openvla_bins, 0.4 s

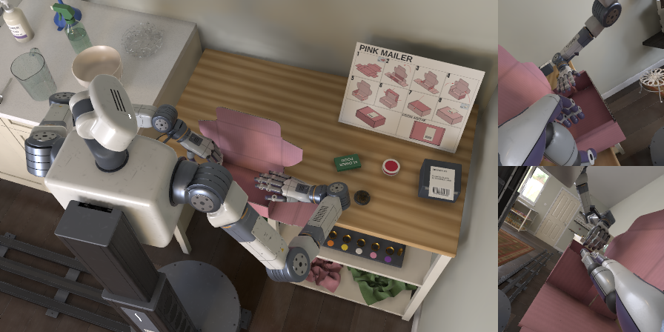R 96 117 1790, -51 34 79, -79 -55 -27, 30, tips 55 104 74, 27 143 97, 4 154 102, -18 145 98, -39 123 85. L -144 8 1774, 15 67 73, -93 -16 34, 52, tips 16 -13 124, 21 -80 125, 4 -80 125, -13 -80 121, -28 -82 109. Base. Camera 2399, -7 -52 -85

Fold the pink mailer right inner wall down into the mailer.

128 128 128 128 128 128 81 128 128 128 128 128 128 128 128 128 128 128 128 128 128 128 149 127 119 144 99 91 139 128 128 128 128 128 128 128 128 128 128 127 128 128 128 128 128 128 128
